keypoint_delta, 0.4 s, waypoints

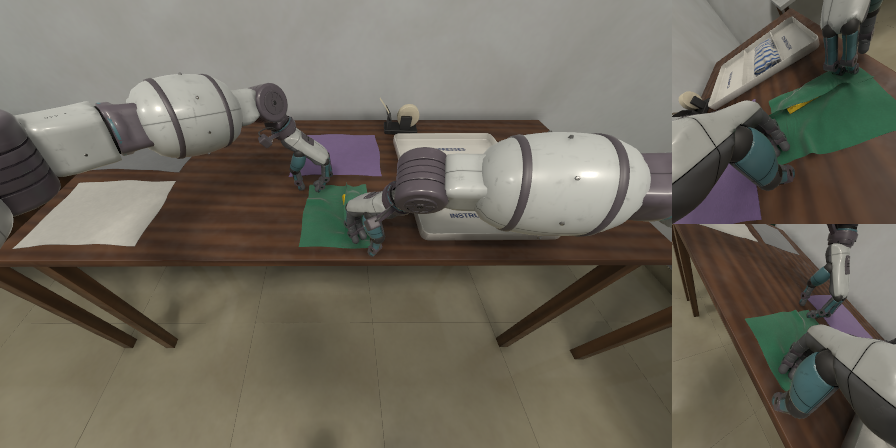R 70 499 381, 6 99 -12, -54 13 83, 35, tips 21 30 153, 30 85 154, 6 85 154. L -78 498 595, -13 99 -2, -98 -13 -16, 26, tips 21 -35 153, 30 -82 155, 6 -81 154. Base. Head 0 49. Camera 1322, 0 75 66, 100 0 0

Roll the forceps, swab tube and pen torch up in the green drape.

R522505514519499508496500501t500501500i500505501m499503500 L481504487503499483498500501t500500500i501500500m500501500 B500500500 E500500
